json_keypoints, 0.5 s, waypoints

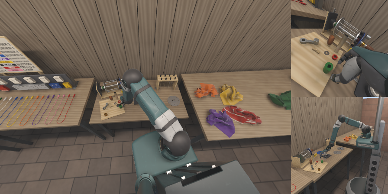R 576 246 66, -3 21 -98, 99 12 0, 28, tips 15 17 124, 15 76 126, 6 44 74. Camera 10 154 926, 56 -15 -82, -26 -96 0
{"arm": {"points": [579.4, 220.2, 183.6, 552.2, 242.6, 66.5, 599.5, 248.4, 66.3], "thumb": [15.2, 17.1, 124.1], "index": [15.3, 76.0, 125.8], "middle": [6.5, 43.6, 73.9]}}

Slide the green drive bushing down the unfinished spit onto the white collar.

{"arm": {"points": [580.0, 245.6, 154.9, 555.4, 267.8, 37.7, 596.4, 274.4, 37.7], "thumb": [15.4, 22.0, 124.2], "index": [15.3, 70.5, 125.2], "middle": [6.5, 43.7, 74.0]}}
